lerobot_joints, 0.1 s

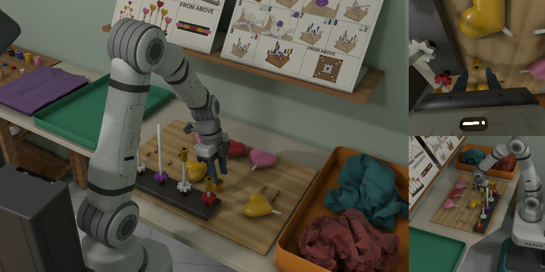R joints 10 14 128 -24 40 109, 434 -127 853, -5 -26 -97, 99 -17 0, 41. Torso joints 391. Base. Camera -497 -480 1685, 75 33 -57, 41 -91 2
{"j1.pos": 10.2, "j2.pos": 14.3, "j3.pos": 128.3, "j4.pos": -24.1, "j5.pos": 39.8, "j6.pos": 108.5, "grip.pos": 37, "t1.pos": 391.3, "forward.pos": 0.0, "left.pos": 0.0, "turn_left.pos": 0.0}

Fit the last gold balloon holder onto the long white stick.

{"j1.pos": 10.2, "j2.pos": 14.9, "j3.pos": 128.6, "j4.pos": -24.6, "j5.pos": 39.0, "j6.pos": 109.0, "grip.pos": 37, "t1.pos": 391.2, "forward.pos": 0.0, "left.pos": 0.0, "turn_left.pos": 0.0}
